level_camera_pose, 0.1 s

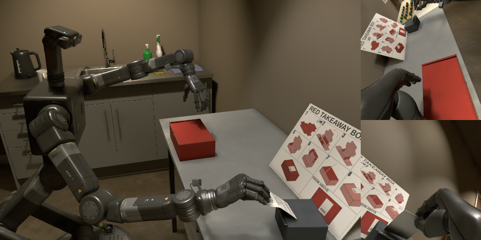R 220 538 680, 93 37 -2, 37 -93 0, 0, tips 15 41 124, 21 51 126, 4 53 125, -13 49 121, -28 49 109. L 39 481 1276, -9 99 11, -57 -14 81, 96, tips 15 12 123, 20 -102 125, 4 -106 125, -13 -106 121, -28 -104 102. Base. Camera 1530, -1 40 92, 100 3 0
R555634420593537498537407500000t500500500i500500500m500500500r500500500l500500500 L510620569491599511443486581096t500500500i500500500m500500500r500500500l500500500 B500500500

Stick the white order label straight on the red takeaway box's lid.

R551627420595532498532405499000t501505499i499496498m500497499r500499499 Li500495498
